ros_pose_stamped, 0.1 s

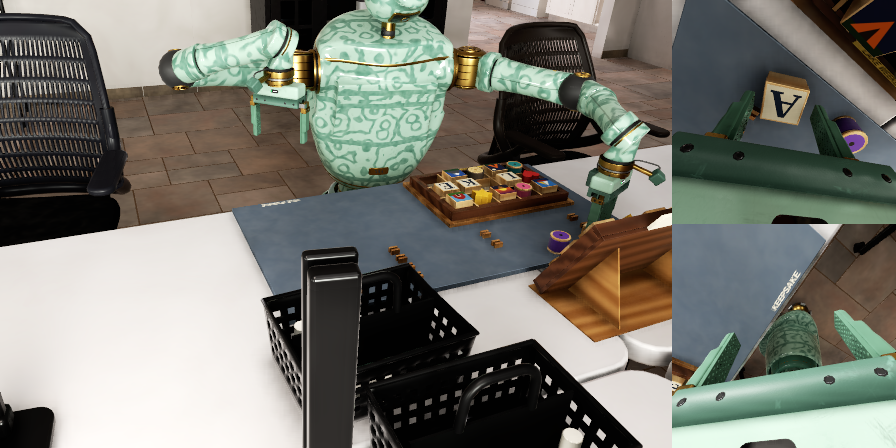R 397 -303 195, 1 -1 -100, -51 -86 0, 110. L 661 388 61, -1 -1 -100, 59 -81 0, 66. Base. Camera 1689 -395 681, -86 15 -49, 16 99 3
right_pose: {position: {x: 0.3971, y: -0.3035, z: 0.1948}, orientation: {x: 0.964, y: -0.266, z: 0.004, w: 0.002}}
right_gripper: {position: 0.1100}
left_pose: {position: {x: 0.6607, y: 0.3878, z: 0.0612}, orientation: {x: 0.951, y: 0.309, z: -0.005, w: 0.003}}
left_gripper: {position: 0.0659}
base: {forward: 0.0000, left: 0.0000, turn_left: 0.000}

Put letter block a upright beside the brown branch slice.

right_pose: {position: {x: 0.3968, y: -0.3034, z: 0.1950}, orientation: {x: 0.964, y: -0.266, z: 0.004, w: 0.002}}
left_pose: {position: {x: 0.6607, y: 0.3887, z: 0.0525}, orientation: {x: 0.950, y: 0.313, z: -0.001, w: 0.002}}
base: {forward: 0.0000, left: 0.0001, turn_left: 0.000}
